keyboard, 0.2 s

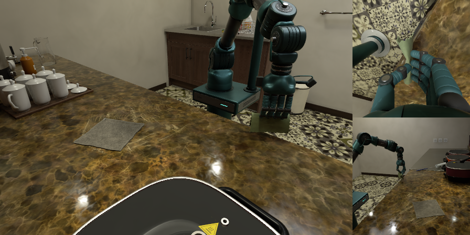R 322 360 666, 0 100 0, -20 0 -98, 0, tips 0 -8 143, 35 7 145, 12 6 145, -12 6 145, -35 6 146. Camera 450, -1 48 88, 100 3 0

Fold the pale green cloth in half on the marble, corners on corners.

> d17 f1 w5 e8
